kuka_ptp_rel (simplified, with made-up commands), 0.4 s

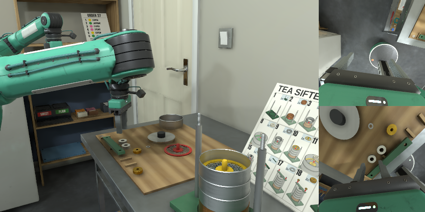R joints 102 30 -108 109 -85 75 121, 529 -92 70, 0 0 -100, -71 -71 0, 40. L joints 113 69 -83 129 115 -106 64, 390 309 274, 0 0 -100, 0 -100 0, 110. Torso joints 547. Base. Camera 164 -1005 419, 49 83 -26, 86 -51 -2

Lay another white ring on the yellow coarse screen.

R: PTP_REL {A1 -0.08, A2 0.10, A3 -0.26, A4 0.00, A5 -0.15, A6 -0.25, A7 -0.10}
